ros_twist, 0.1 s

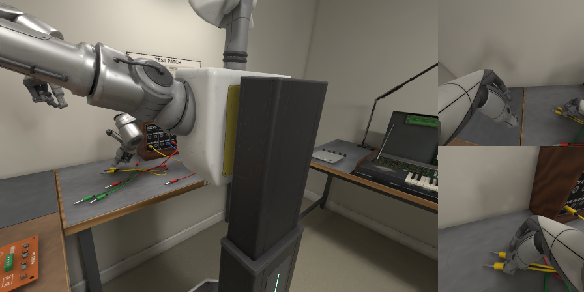R 626 195 34, 23 48 -84, 79 -60 -13, 5, tips 17 35 122, 18 67 124, 7 46 80, -11 43 71. L 500 375 335, 12 -23 -97, -89 -47 0, 5, tips 17 -35 122, 18 -66 124, 7 -47 80, -11 -43 71. Base. Camera -348 405 451, 70 -63 -32, -65 -75 6

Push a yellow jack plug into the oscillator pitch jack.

right_twist: {linear: {x: 0.012, y: 0.004, z: -0.051}, angular: {x: 0.05, y: 0.00, z: -0.05}}
right_gripper: {position: 0.006}
right_thumb: {thumb_x: 0.000, thumb_y: 0.000, thumb_z: 0.000}
right_index: {index_x: 0.000, index_y: 0.000, index_z: 0.000}
right_middle: {middle_x: 0.000, middle_y: 0.000, middle_z: 0.000}
right_ring: {ring_x: 0.000, ring_y: 0.000, ring_z: 0.000}
left_twist: {linear: {x: 0.000, y: 0.000, z: 0.000}, angular: {x: 0.00, y: 0.00, z: 0.00}}
left_gripper: {position: 0.005}
left_thumb: {thumb_x: 0.000, thumb_y: 0.000, thumb_z: 0.000}
left_index: {index_x: 0.000, index_y: 0.000, index_z: 0.000}
left_middle: {middle_x: 0.000, middle_y: 0.000, middle_z: 0.000}
left_ring: {ring_x: 0.000, ring_y: 0.000, ring_z: 0.000}
cmd_vel: {linear: {x: 0.000, y: 0.000}, angular: {z: 0.00}}
